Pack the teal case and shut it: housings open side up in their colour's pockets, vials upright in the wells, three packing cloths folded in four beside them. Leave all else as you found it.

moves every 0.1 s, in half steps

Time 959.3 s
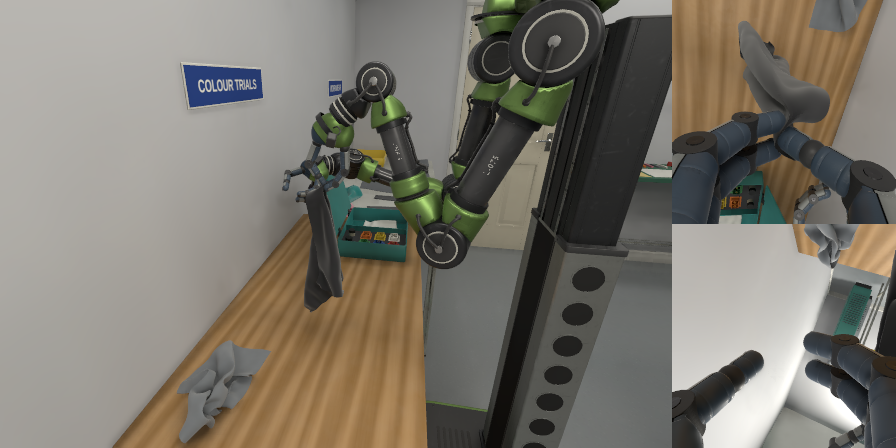C523 R469577487449533420583543465029t500476645i512523647m488523646e595585509 L493557440484598506402483513000t500504642i512493645m488492645e556580414

R504522501503500484500
R504514501503500489500
R503508501
hold
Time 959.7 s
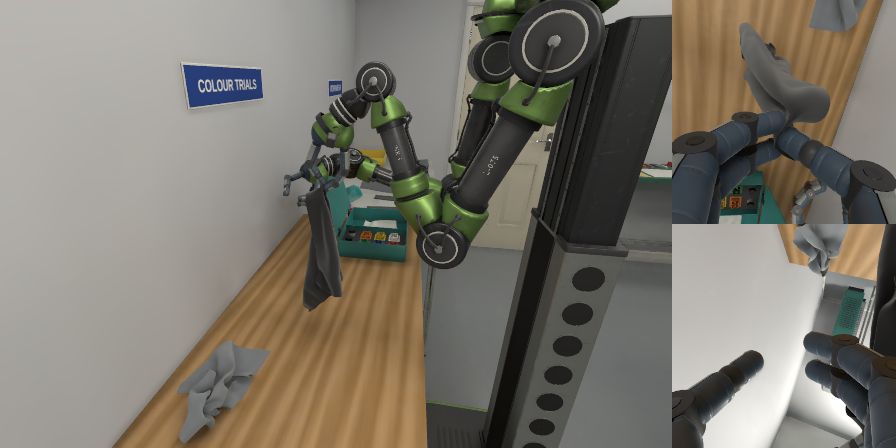C523 R470580488452538421586537466029t500476645i512523647m488523646e595584509 L493557440484598506402483513000t500504642i512493645m488492645e556580414

R502500499
hold
hold
hold
hold
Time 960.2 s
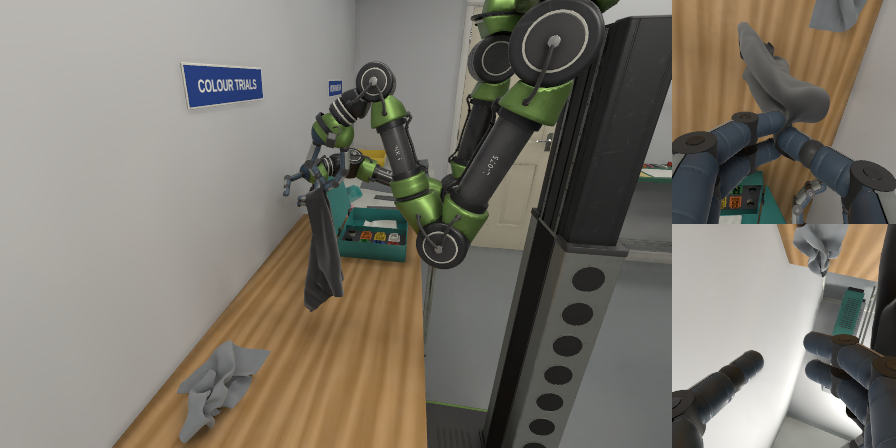C523 R470580488452538421586537466029t500476645i512523647m488523646e594584509 L493557440484598506402483513000t500504642i512493645m488492645e556580414

hold
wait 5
R503504495501496496500t500501500i500499500m500499500
R501508489501488491500
R499516484504480486500
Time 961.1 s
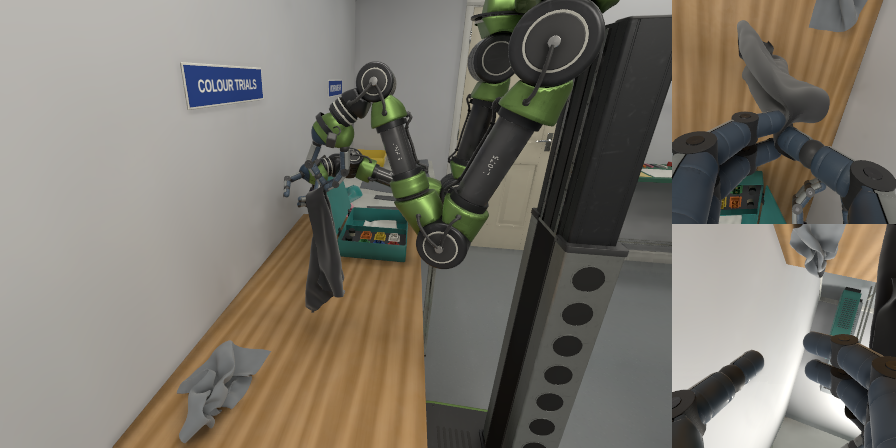C523 R470581487454539420587536467029t500476645i512522647m488523646e593584509 L493557440484598506402483513000t500504642i512493645m488492645e556580414

R497520478507472481500
R498524475507468477500
R498524473507466477500
R500524473507466477500
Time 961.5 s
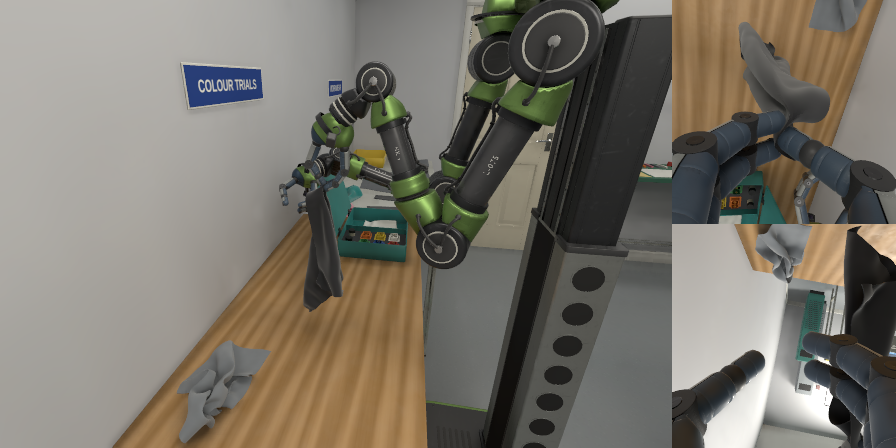C523 R470585483475546415596525485028t500477645i512522646m488522646e584582511 L493557440484598506402483513000t500504642i512493645m488492645e556580414

R499524471507466477500
R499524471507466477500
R499524471507466477500
R500526473507466477500
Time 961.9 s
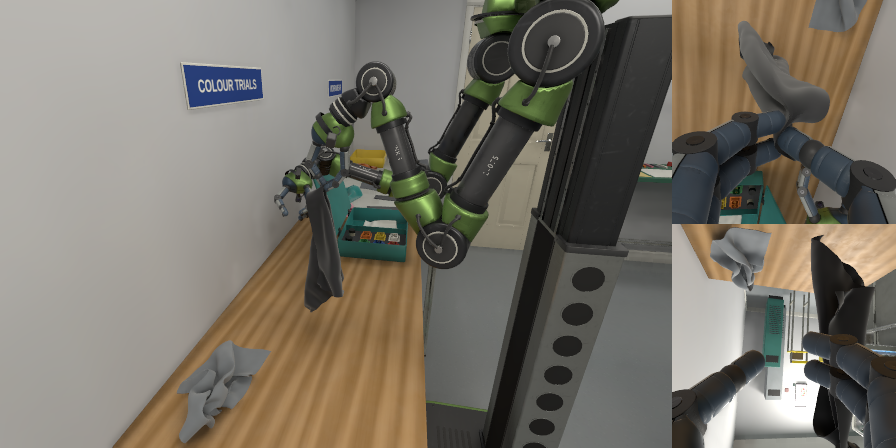C523 R470590478499551414599511505028t500477645i512522646m488522646e572578513 L493557440484598506402483513000t500504642i512493645m488492645e556580414

R500526473507466477500
R503526470508464485500
R505526469508462493500
R509528468509460501500 L504498499
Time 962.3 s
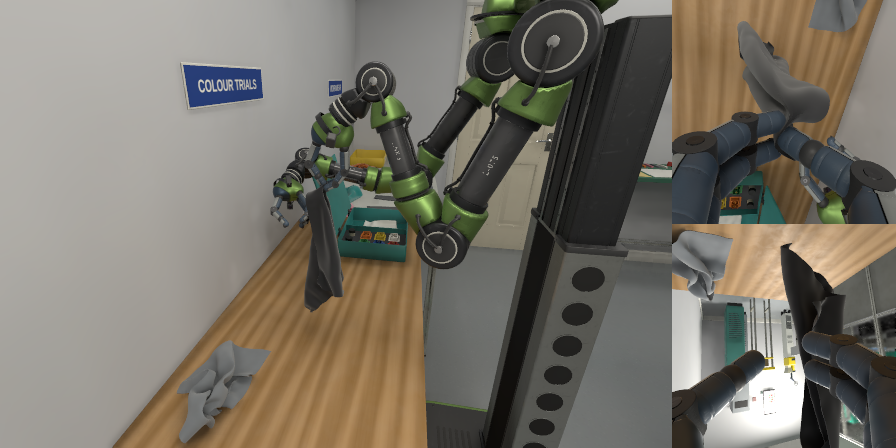C523 R470594474520553418597501524028t500477645i512522646m488522646e561573513 L493557440484598506402483513000t500504642i512493645m488492645e556580414

R511530467508460504500
R512530467508460504500
R511530467508460504500
R511530467508460504500
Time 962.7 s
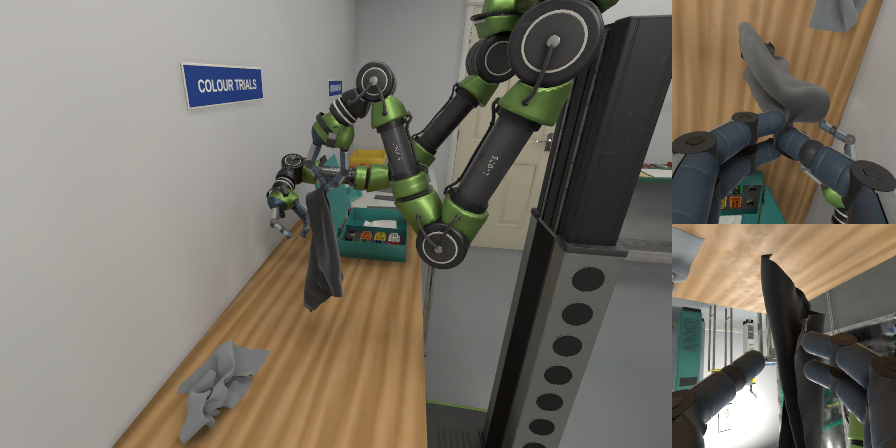C523 R472601468540558429587501549028t500477645i512522646m488522646e552567510 L493557440484598506402483513000t500504642i512493645m488492645e556580414

R511530467508460504500
R510526472506466505500
R508518479505474503500
R506510487
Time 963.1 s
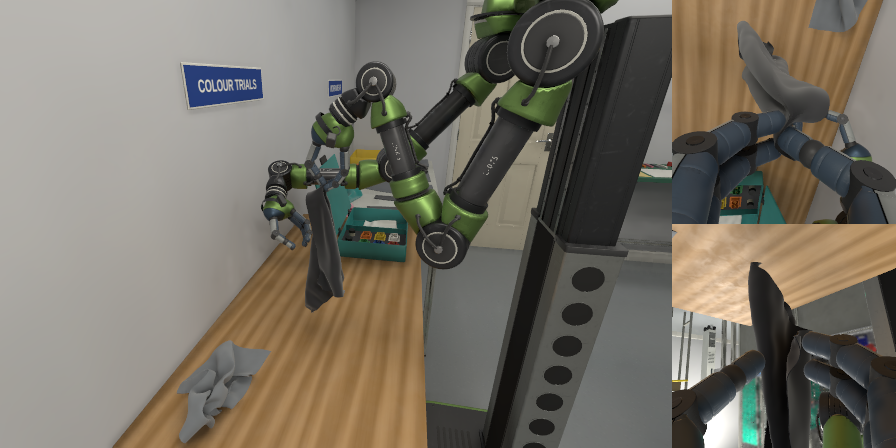C523 R473605464552561439576500565028t500477645i512522646m488522646e544561507 L493557440484598506402483513000t500504642i512493645m488492645e556580414

R505502494503494501500
R504500499501498502500
hold
hold
